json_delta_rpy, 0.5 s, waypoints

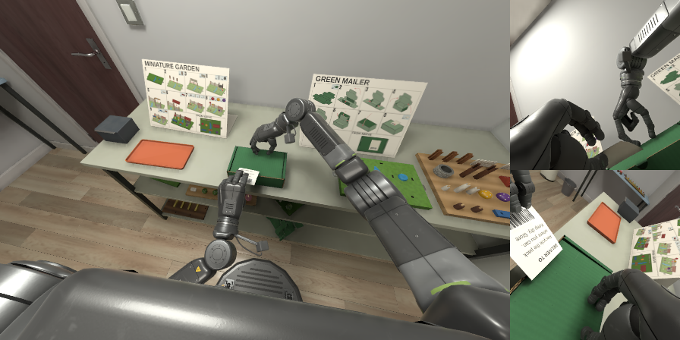R 542 46 881, 1 1 -100, 7 100 1, 30, tips 15 27 123, 24 73 125, 6 70 124, -10 41 60, -21 40 54. L 370 93 922, 90 -1 -44, -44 0 -90, 17, tips 15 -31 124, 23 -62 125, 6 -63 125, -10 -41 66, -21 -40 59. Base. Head 8 52. Camera 78 12 1387, 59 9 -81, 14 -99 0

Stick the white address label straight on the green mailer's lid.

{"right": {"position": {"x": 0.1, "y": -4.9, "z": -9.6}, "rotation": {"roll": -1.0, "pitch": 0.4, "yaw": -0.1}, "grip": 0.36, "thumb": {"thumb_x": 0.0, "thumb_y": -4.8, "thumb_z": 1.1}, "index": {"index_x": -0.2, "index_y": -1.5, "index_z": 0.2}, "middle": {"middle_x": 0.0, "middle_y": 1.0, "middle_z": 0.2}, "ring": {"ring_x": 0.0, "ring_y": 0.0, "ring_z": 3.7}, "little": {"little_x": -0.2, "little_y": -0.6, "little_z": 2.9}}, "left": {"position": {"x": 1.1, "y": -0.4, "z": -0.6}, "rotation": {"roll": 0.0, "pitch": 0.1, "yaw": 0.0}, "thumb": {"thumb_x": 0.0, "thumb_y": -0.1, "thumb_z": 1.0}, "index": {"index_x": 0.0, "index_y": 0.4, "index_z": 0.1}, "middle": {"middle_x": 0.0, "middle_y": 0.6, "middle_z": 0.1}, "ring": {"ring_x": 0.0, "ring_y": 0.0, "ring_z": -0.2}, "little": {"little_x": -0.3, "little_y": -0.1, "little_z": -0.8}}, "base": {"forward": 0.0, "left": 0.2, "turn_left": 0.0}}
